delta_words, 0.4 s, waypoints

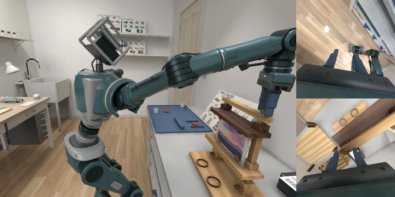R 384 153 449, -1 100 1, 33 0 95, 44. L -240 348 1246, -1 100 -1, 64 0 -77, 46. Base. Camera 514, 1 28 96, 100 -3 0

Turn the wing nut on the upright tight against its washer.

R right 0 tipaway 0 close 44 L right 0
